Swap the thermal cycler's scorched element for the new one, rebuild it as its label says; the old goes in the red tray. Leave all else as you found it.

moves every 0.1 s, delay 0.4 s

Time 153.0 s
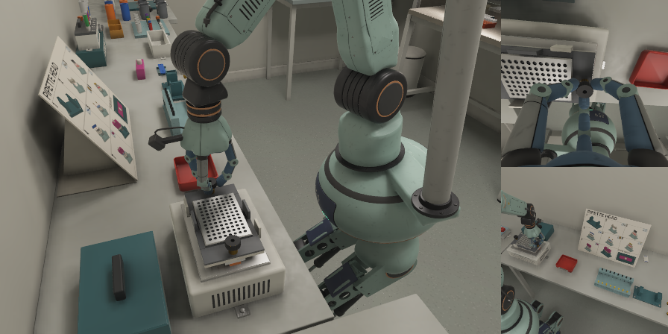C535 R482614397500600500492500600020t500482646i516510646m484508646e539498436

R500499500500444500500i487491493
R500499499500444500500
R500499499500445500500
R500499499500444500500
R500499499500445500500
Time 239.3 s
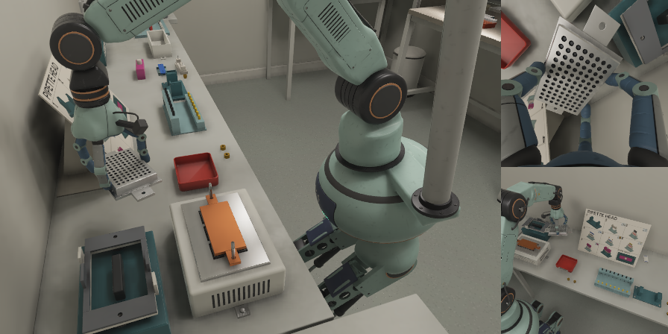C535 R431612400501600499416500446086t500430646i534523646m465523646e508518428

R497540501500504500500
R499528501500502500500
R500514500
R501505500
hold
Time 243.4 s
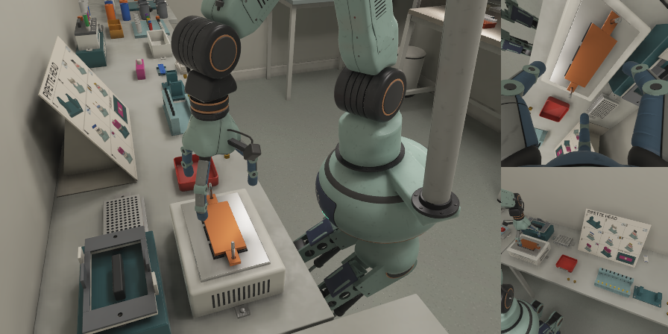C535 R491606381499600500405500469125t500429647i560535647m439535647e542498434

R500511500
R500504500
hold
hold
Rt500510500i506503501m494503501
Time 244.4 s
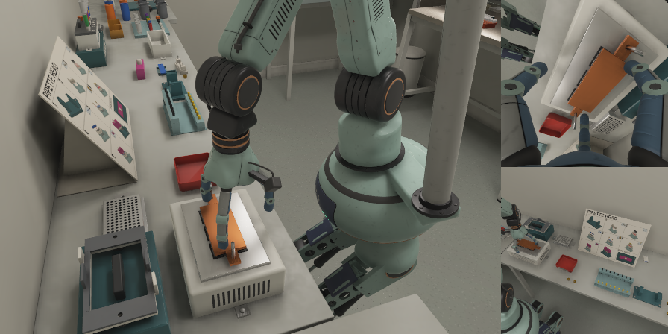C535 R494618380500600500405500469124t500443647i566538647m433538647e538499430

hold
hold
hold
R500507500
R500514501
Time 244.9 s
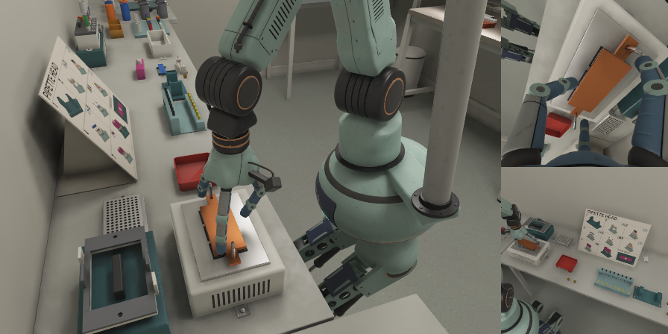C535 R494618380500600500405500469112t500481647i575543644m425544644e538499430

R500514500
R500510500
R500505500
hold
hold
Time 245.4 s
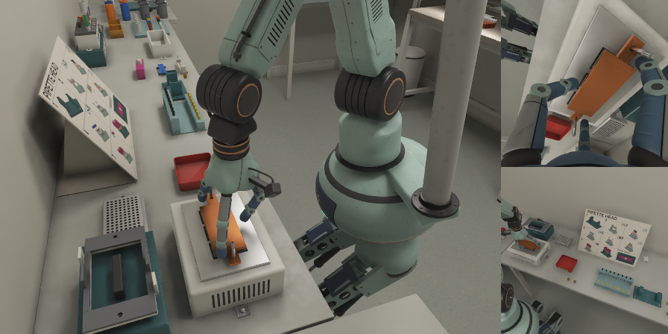C535 R494623380500600500405500469112t500481647i575543644m425544644e536501428

R500500500t500509500i493496502m506496502
Rt500511500i489494503m508495503
Ri489494503m508495503
Rt500506499i487493503m509495502
Rt500510496i483490504m510494502
Rt500514493i481489505
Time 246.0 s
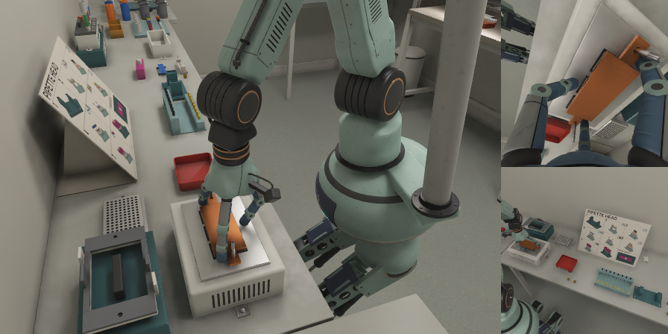C535 R494624380500600500405500469104t500486647i571541645m428542645e536501428

Rt500517491m510495503
Rt500518489
R500500500500500501500t500518489m510493504
hold
hold
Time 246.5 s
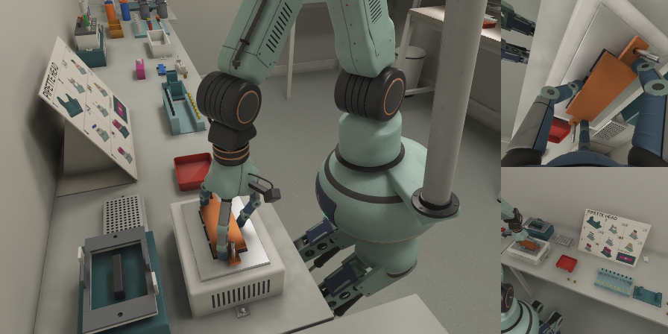C535 R494624380501600500405501469098t500490648i569540645m429541645e536501428

R500494500
R501488500
R501483500
R501480500
R500477500
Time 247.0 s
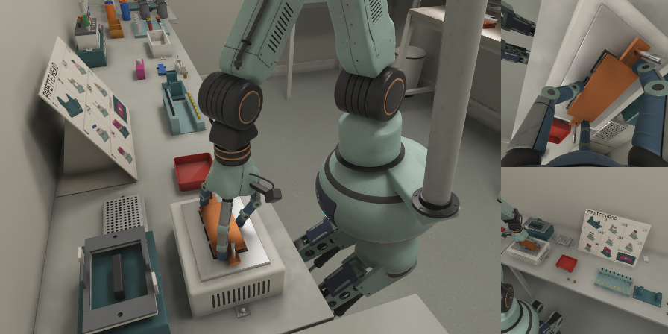C535 R495624380500600500405500469098t500492646i568542645m429543645e536501428

R500477500
R500478501
R497479502
R484481508
R470484516
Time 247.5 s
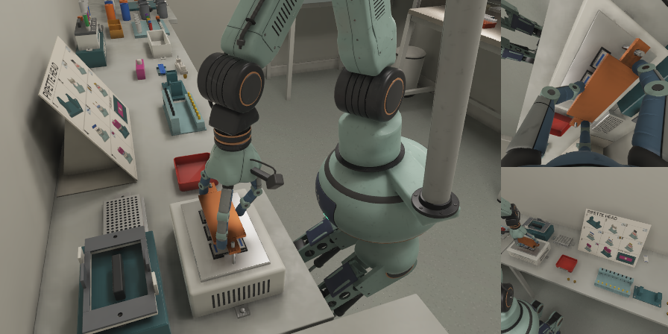C535 R495615380500600500405500469098t500493646i568542645m429543644e540499432

R459491521
R454498523
R452503525
R453505524
R454508524
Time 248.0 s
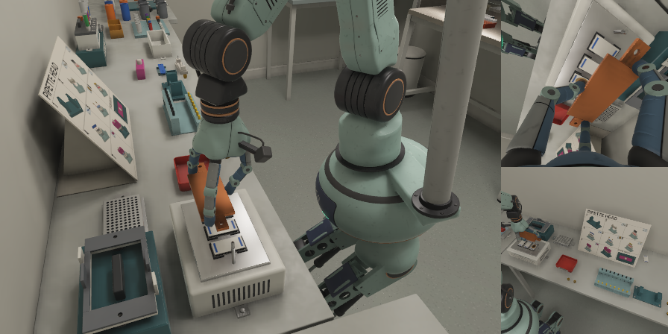C535 R486605385500600500405500469098t500493646i568542645m429543644e541498435

R454509524500501501500
R457510522
R463512519
R472524514
R480537509
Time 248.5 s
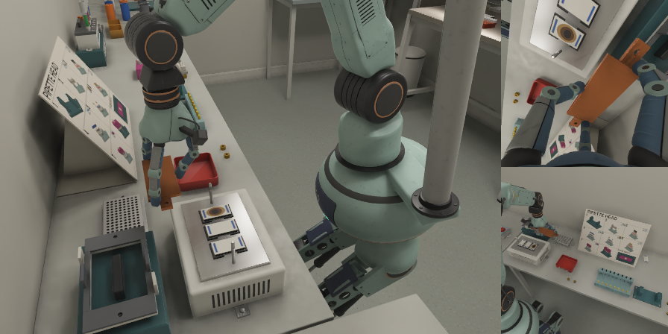C535 R460608398501600500405501469098t500493646i568542645m429543644e527504432

R487545505
R491546504
R496536502
R499523501
R500511500
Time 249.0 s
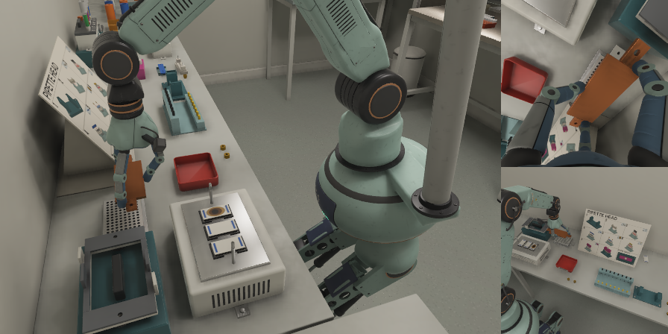C535 R444622406501600500405501470098t500493646i568542645m429543644e512514430

hold
hold
hold
hold
R502502500
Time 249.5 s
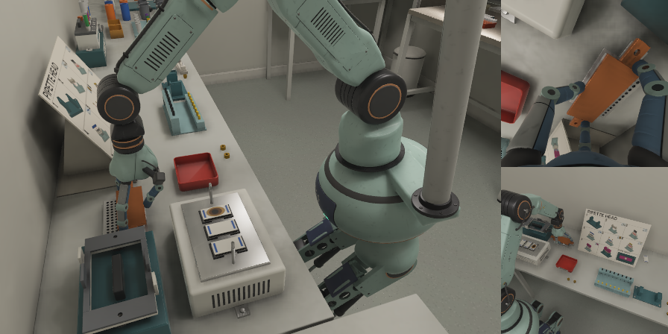C535 R442637407500600500405500470098t500493646i568542645m429543644e506519429

R503505500500500501500
R502506500
R500504500
R500502500
hold
hold
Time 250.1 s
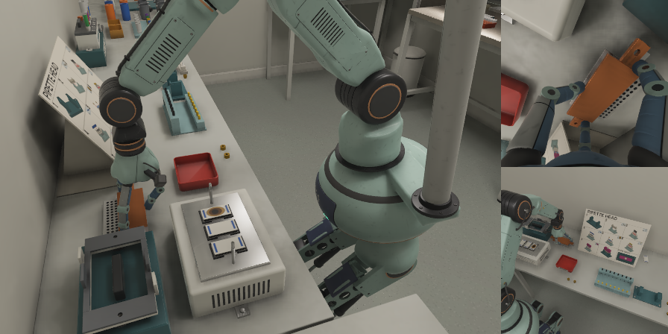C535 R443639407500600500405500470098t500493646i568542645m429543644e506519428

Rt500486500i512507495m491505495
Rt500488497i516509491m486508491
Rt500488497i519511488m482510488
R500501500t500494501i508503496m494503497
Rt500499503i498497503m504497504
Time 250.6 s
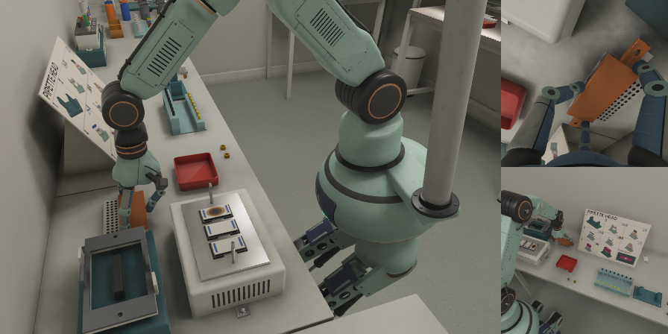C535 R443640407499600499405499470101t500491645i569543645m428543644e506519428

Rt500501503i493494506m508494507
Ri494495505
Rt500502500
Rt500502499
Rt500502499m501499501
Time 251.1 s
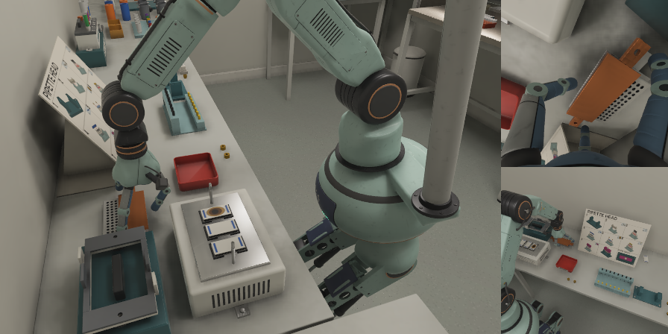C535 R443640407499600500405499470124t500480646i581548640m419548640e506519428

Rt500501500
Rt500499500
R500499500t500498498i488492504m512493504
R501492500t500491492i482489504m517490504
R501482500t500486488m516491503
R505469499500499499500t500491490i499500501m501499501
R509459498t500496497i493496502m507496502
R513452495500498500500i489494502m510494502
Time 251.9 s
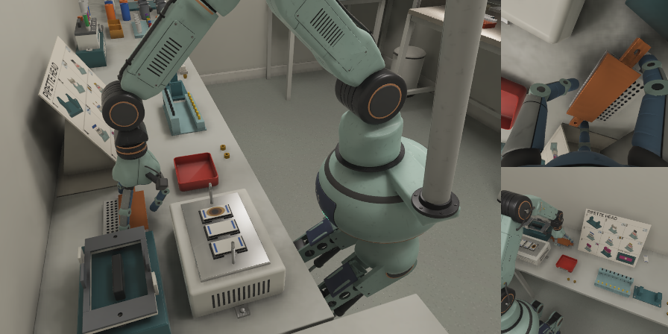C535 R443639407499600500405499470108t500481644i572542645m428542645e506519428

R519452493500498499500t500501499i491495499m510495499
R530459490500497498500t500503498i493496499m507496499
R539470486499495498500i493496499m507496499
R545479483499494498500i491495500m509494500
R548487482499495498500i490494500m510494500
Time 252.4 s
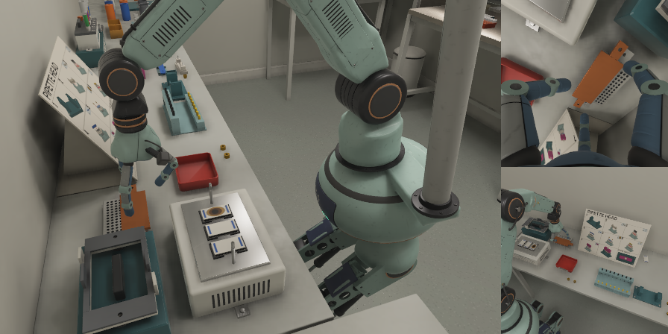C535 R448619405500600499405499467091t500470635i556532648m443533648e519508431

R550493482499495498500t500499502i490494500m510494500
R549498482499494497500t500493507i490494497m510494497
R541502485499495497500t500488508i490494492m510494492
R531507488499496498500i490494489m510494489
R518517493i490494489m510494489
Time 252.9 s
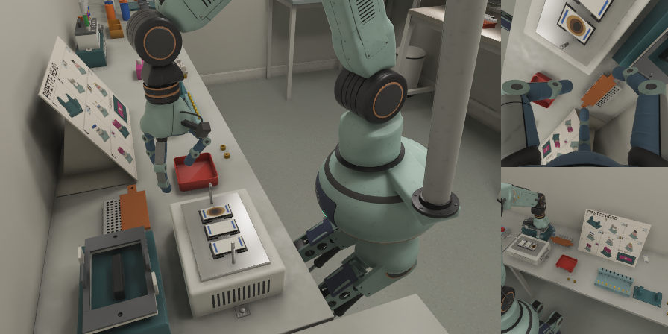C535 R470606397502600498409501459070t500473633i544525647m456525647e537499435

R508525496499499499500t500504499i494497498m506497498
R502528498t500522489i480489491m520489491
R500528500t500502497i498499498m502499498
R499524500t500503495i501500498m499500498
R500520500t500503498i493496494m507496494
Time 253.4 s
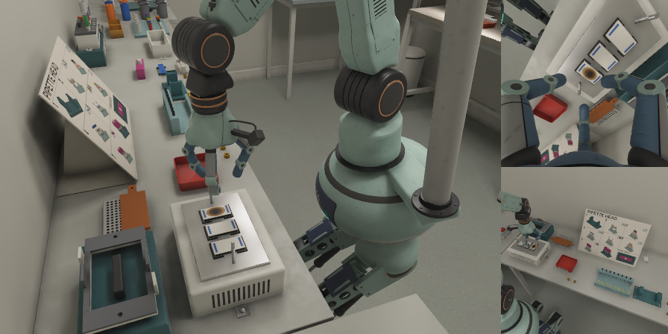C535 R488610391505600497412503453053t500461641i528516635m472516635e541498436

R500511500t500495501i502501501m498501501
Rt500498499
R500500500t500503497i503502502m497502502
Rt500503498i503502501m497502501
Rt500501499
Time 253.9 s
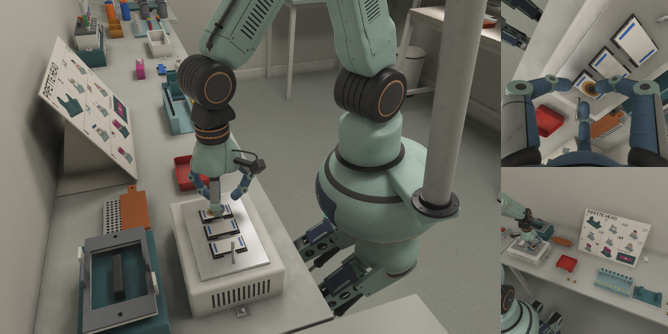C535 R488623391505600497412503453033t500473634i520511631m480511631e535500432

hold
hold
hold
R500505500
R500509500
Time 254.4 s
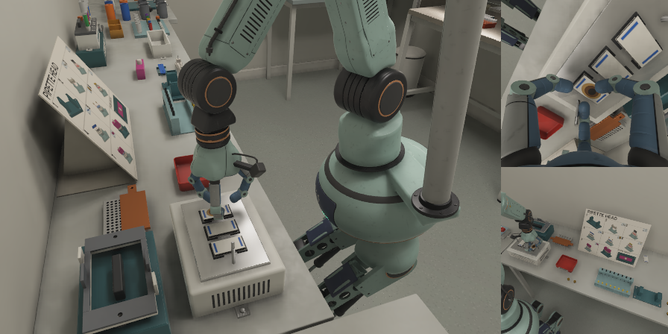C535 R488623391505600497412503453037t500473633i523513633m477513633e534501432

R500509500
R500507500
hold
R500501501
hold
R500501500
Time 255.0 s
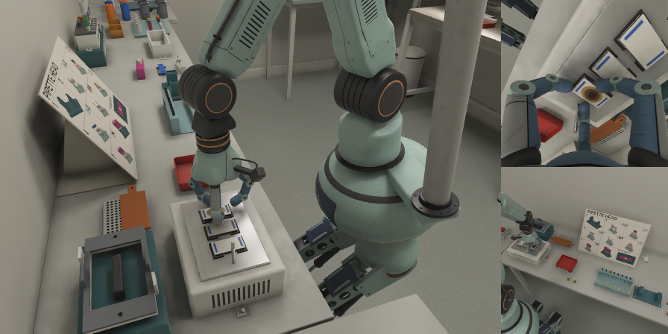C535 R488627391505600497412503453038t500473632i523513633m477513633e532502430

Rt500505500i496498500m504498500
Rt500503499i498499499m503498498
Rt500504498i496497498m505497497
Ri496498498
R500500500t500503499i494497497m506497497
